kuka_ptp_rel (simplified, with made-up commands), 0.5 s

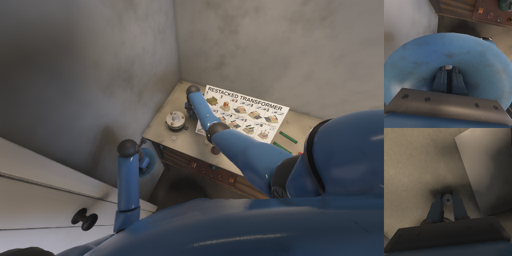R joints -1 41 46 0 -86 -124, 659 -202 18, 0 0 -100, -82 -58 0, 24. L joints -12 -3 116 0 -113 151, 400 146 53, 0 0 -100, -65 -76 0, 13. Torso joints 706. Base. Head -17 57. Camera 97 -21 798, 52 -16 -84, -30 -96 0

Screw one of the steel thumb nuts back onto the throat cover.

R: PTP_REL {A1 -0.03, A2 -1.06, A3 7.26, A4 -0.01, A5 -6.19, A6 0.04}
R: GRIP(0.0)
L: GRIP(18.2)
